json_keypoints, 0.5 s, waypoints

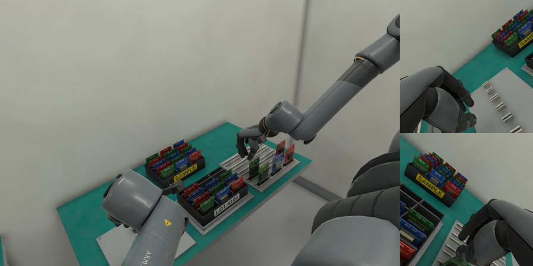R 586 1 118, 7 2 -100, 96 25 7, 8, tips 17 34 124, 25 59 125, 6 59 124, -13 40 67. L 435 417 177, 7 2 -100, -97 -24 -8, 10, tips 16 -34 123, 25 -60 124, 6 -60 124, -13 -40 67. Camera 1 404 643, 79 -32 -52, -42 -90 -9
{"right": {"points": [578.0, -2.1, 237.9, 572.6, -2.7, 117.3, 599.6, 4.4, 119.3], "thumb": [16.9, 34.4, 123.8], "index": [24.6, 58.9, 125.1], "middle": [5.6, 58.7, 124.1], "ring": [-13.1, 40.0, 66.8]}, "left": {"points": [426.3, 414.9, 296.6, 420.9, 413.8, 175.8, 449.5, 420.9, 178.0], "thumb": [16.2, -33.8, 123.5], "index": [24.7, -59.9, 124.2], "middle": [5.6, -59.8, 124.2], "ring": [-13.1, -40.2, 66.6]}}

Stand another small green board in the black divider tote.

{"right": {"points": [580.1, -36.1, 223.9, 574.6, -36.8, 103.2, 601.4, -30.1, 105.1], "thumb": [17.0, 35.0, 123.3], "index": [24.5, 58.8, 125.1], "middle": [5.6, 57.9, 124.1], "ring": [-13.1, 40.0, 66.9]}, "left": {"points": [426.3, 414.9, 296.6, 421.3, 414.1, 175.9, 449.4, 421.1, 178.1], "thumb": [16.3, -33.8, 123.5], "index": [24.6, -60.0, 124.2], "middle": [5.6, -59.5, 124.2], "ring": [-13.3, -40.2, 66.7]}}
